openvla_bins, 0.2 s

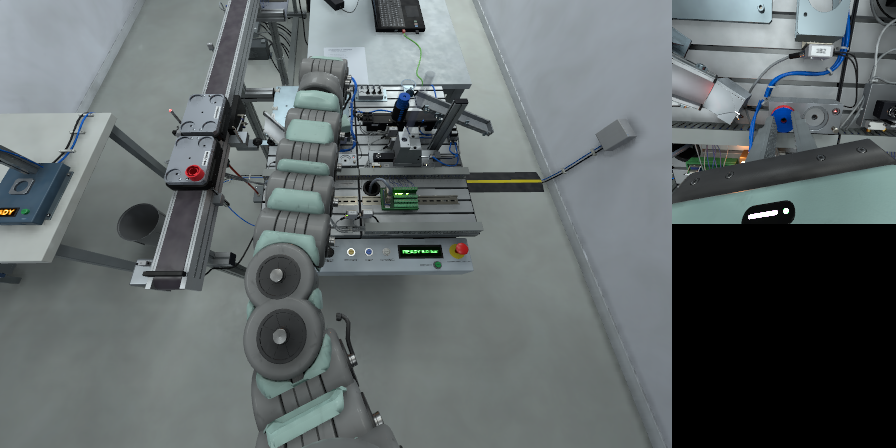R -16 -244 791, 0 36 93, 96 -26 10, 24. Base. Camera 1495, 0 -36 -93

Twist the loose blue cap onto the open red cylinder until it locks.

127 125 121 126 128 129 112 128 128 128
